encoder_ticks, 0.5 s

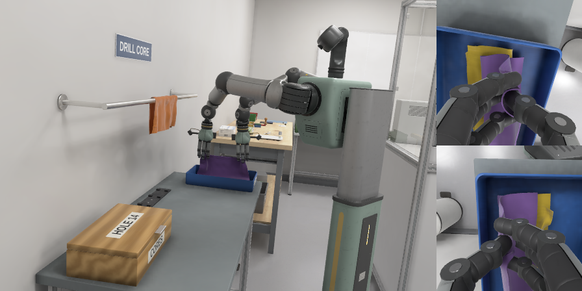R joints 108 -3 -125 82 -62 25 41, 534 9 130, -4 -8 -100, -68 73 -3, 0, tips 0 -6 145, 23 -6 143, 0 9 150, -23 -3 144. L joints 99 10 -124 56 -66 23 -88, 684 150 127, 4 2 -100, 68 -73 2, 0, tips 0 4 144, 23 3 144, 0 -11 149, -23 7 143. Torso joints 783. Base. Camera -824 1421 534, 73 -66 -17, -66 -75 7
3277,2008,622,2976,1348,2329,2514,0,0,-6,145,23,-6,143,0,9,150,-23,-3,144,3179,2157,636,2682,1295,2309,1043,0,0,4,144,23,3,144,0,-11,149,-23,7,143,783,0,0,2048

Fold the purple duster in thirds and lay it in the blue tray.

3257,2004,579,2949,1373,2315,2492,0,0,6,139,23,-6,144,0,-7,144,-23,-4,144,3138,2117,625,2606,1331,2316,1035,0,0,-8,139,23,3,144,0,3,143,-23,7,143,784,0,0,2048
